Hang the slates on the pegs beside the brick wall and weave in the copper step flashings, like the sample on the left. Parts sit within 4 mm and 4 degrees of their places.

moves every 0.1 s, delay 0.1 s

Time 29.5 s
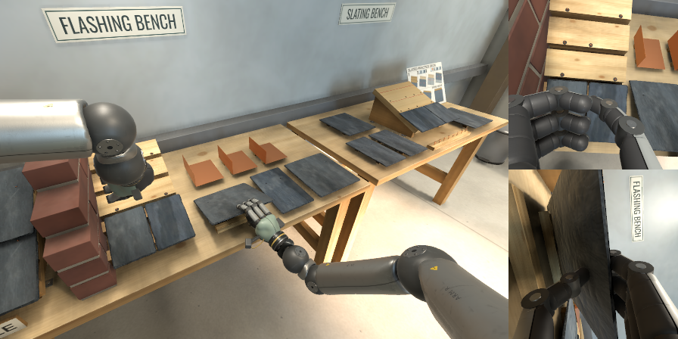C536 R493640395437476574516403482000t500487642i523506647m500505646r477504645e577607307 L424596368465570562587500549000t500500645i523489608m500489608r477489608e395519282 E490535

R495449496509500509500t500515495m500487493r500489494e495492508
R491439496507500508500e503483512
R486443492506500507500e503483510
R475454485504500505500e493490509
R464466478503500504500e483497507
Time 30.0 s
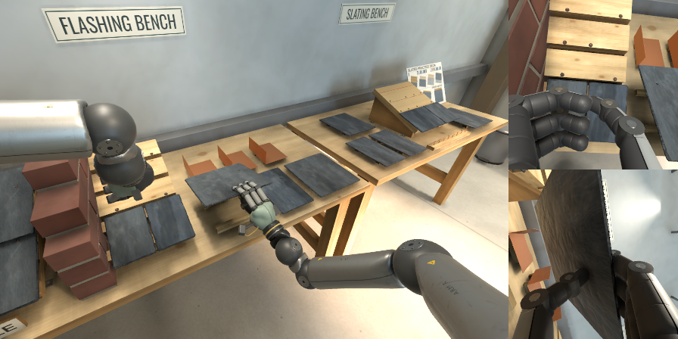C536 R488615392441460571527408471000t500487642i523505646m500505646r477504646e579598313 L424596368465570562587500549000t500500645i523489608m500489608r477489608e395519282 E490535

R456481473503500503500e472508503
R453489472t500514496i500485492r500488494e468519496
R451494470e465522493
R452495470e462518494
R453495471e460516493
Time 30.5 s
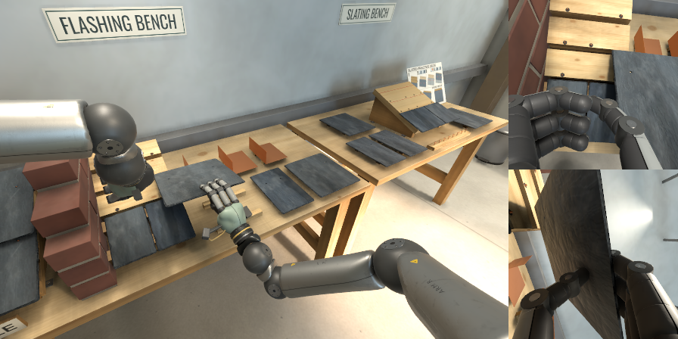C536 R464608378442459570529409470000t500487642i523505646m500505646r477504646e566604312 L424596368465570562587500549000t500500645i523489608m500489608r477489608e395519282 E490535

R455497473e462520487
R461499476503500502500
R466502478
R469503480t500513496i500485491m500486492
R473503482
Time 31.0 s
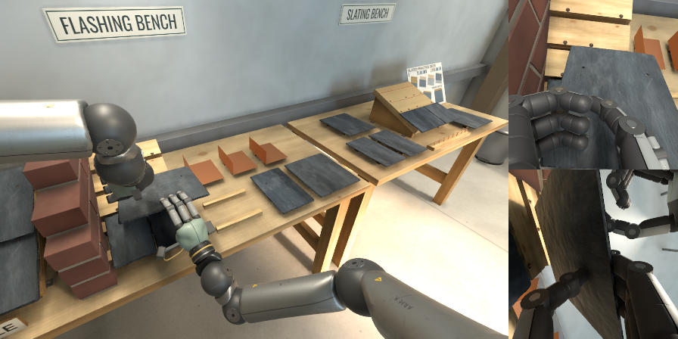C536 R442610365443458570529409469000t500487642i523505646m500505646r477504646e548612305 L424596368465570562587500549000t500500645i523489608m500489608r477489608e395519282 E490535

R485500489
hold
hold
hold
R501497499502500503500
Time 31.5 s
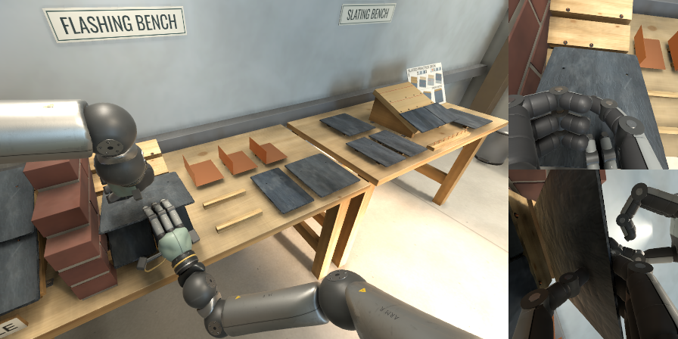C536 R436611362442458570529409469000t500487642i523505646m500504646r477504646e544613303 L424596368465570562587500549000t500500645i523489608m500489608r477489608e395519282 E490535

hold
R496500497504500502500
R490507496507501502500t500512497i500485491r500487493e477504488
R490515494505502500500e478505486
R496519495499502496500e495504492
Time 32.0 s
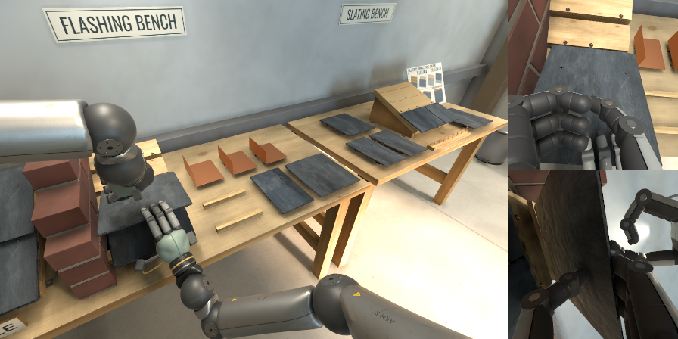C536 R433614361443454569530411465000t500486642i523505646m500504646r477504646e538615300 L424596368465570562587500549000t500500645i523489608m500489608r477489608e395519282 E490535

R501521497494501492500e511500500
R503522497490500489500e519497507
R503518498488501488500e520494510
R501514499487501488500t500515495r500490494
R500509500486501488500
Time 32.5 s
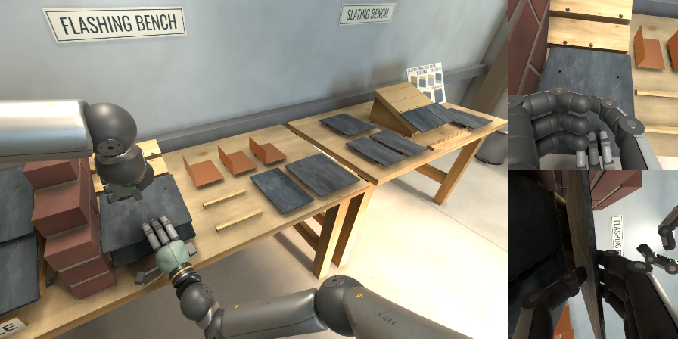C536 R432626360438478576512403481000t500484644i523502644m500502644r477501645e546614303 L424596368465570562587500549000t500500645i523489608m500489608r477489608e395519282 E490535

R500507500486500487500i500489493m500490494r500492495
R500506500487500488500
R500506501486501488500
R500504500489501490500t500519493i500491495m500492496r500494497e506490509
hold
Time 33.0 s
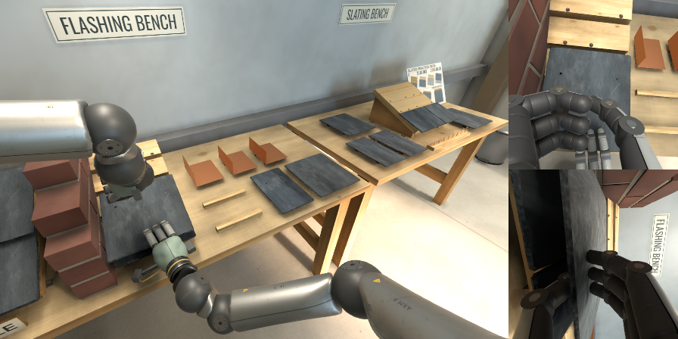C536 R432632361439512578489401507000t500482645i523500643m500500643r477500643e552609308 L424596368465570562587500549000t500500645i523489608m500489608r477489608e395519282 E490535

hold
R501498499500500499500
R501498499499500499500
Rt500520491i500492496m500493496
hold
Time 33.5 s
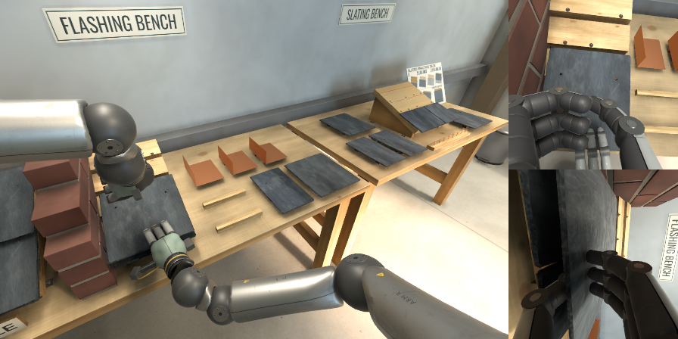C536 R432632361439516578486401510000t500482645i523500643m500500643r477500643e553608309 L424596368465570562587500549000t500500645i523489608m500489608r477489608e395519282 E490535

R500498500 L497507505
R500498501 L489521515
L483532522500500501500
R500498501 L481534525500501501500
L482533525
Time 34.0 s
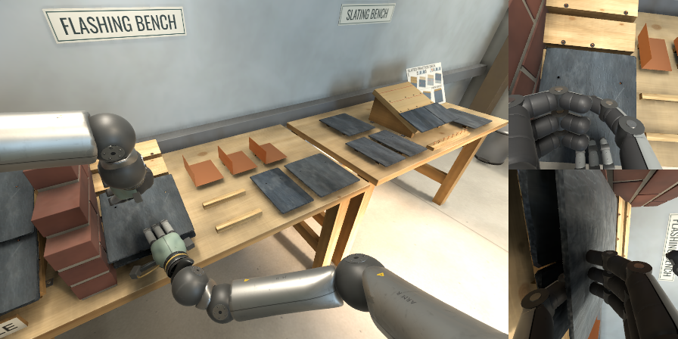C536 R431632361439517577486402510000t500483645i523500643m500500643r477500643e552608309 L418606375465571561587501549000t500500645i523489608m500489608r477489608e394527286 E490535

L481533523
L485530520
L490524516
Rt500521491i500493497r500495498 L497518511
L501514507
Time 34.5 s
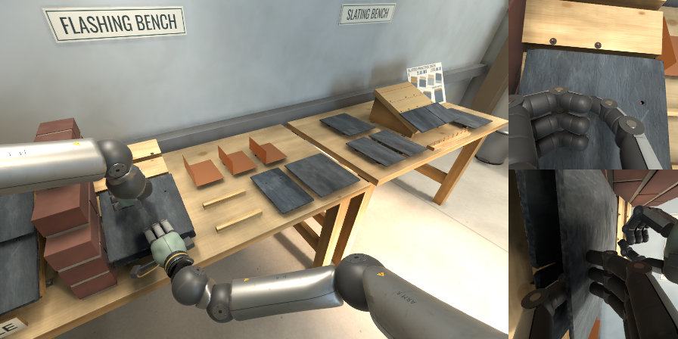C536 R431632361439517577486401510000t500483645i523500643m500500643r477500643e553608309 L410622387465571562587501549000t500500645i523489608m500489608r477489608e395538290 E490535

L503508504
hold
hold
Lt500504503
L499504499
R501498498498500498500t500511496i500496499m500497499r500498499 Lt500505504
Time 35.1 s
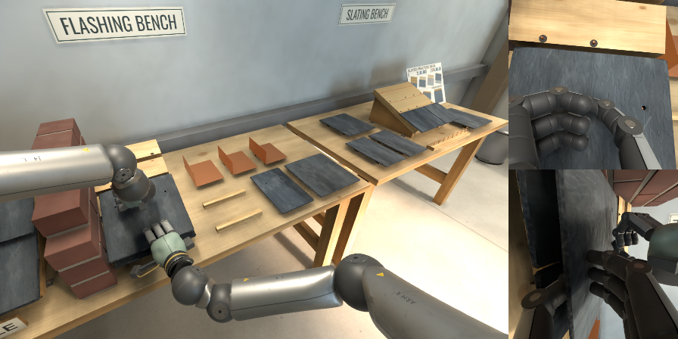C536 R431632362439516577486401510000t500482645i523501643m500500643r477500644e552608309 L411624389465570562588500548000t500496642i523489608m500489608r477489608e396539291 E490535

R502499497495499495500t500500499i500499500m500499500r500499500 L499505499t500506504
R505500494495498495500t500499500i500501500m500501500r500501500 Lt500507505
R509501489497499497500 L498505499t500508505
R512503486t500502499i500502500m500502500r500502500 L498506499t500509506
R513504485499500499500t500503499i500502500m500502500r500502500 Lt500510506
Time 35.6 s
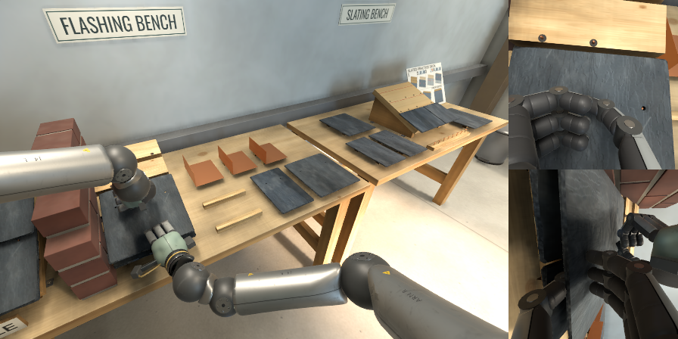C536 R433633359439523576481403514007t500477647i523501643m500501643r477501644e556608309 L411625389465570562588500548000t500496642i523489608m500489608r477489608e396539291 E490535

R512505485t500501498i500504500m500504500r500504500 L498507500t500510506
R510504487t500503498 L499507500t500511506
R509503489e507499500
R510502490t500508497 L499506500t500512506
R509504491t500506498i500503501m500503501r500503501 L499504500500500500500t500508504
